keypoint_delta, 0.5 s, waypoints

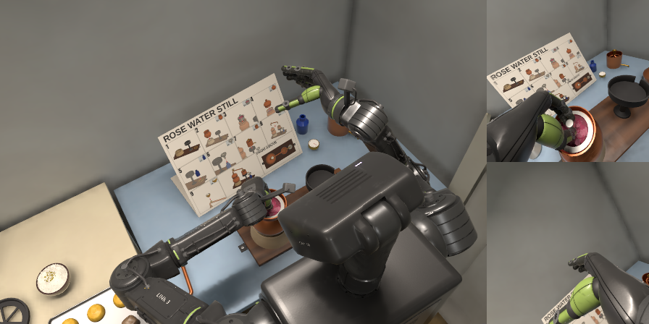R 26 772 766, -94 26 20, 19 -8 98, 96, tips 15 -12 123, 21 106 124, 4 106 125, -13 107 122, -28 104 102. L -28 1086 650, 28 95 11, 29 2 -96, 10, tips 15 -33 124, 23 -58 125, 6 -58 125, -10 -43 56, -22 -42 51. Base. Camera 1274, -7 81 59, 100 9 0

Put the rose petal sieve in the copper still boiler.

R500500500500500500500500500 L500500500507501474492500526t500513500i500485500m500486500r500502504l500501504 B500500500
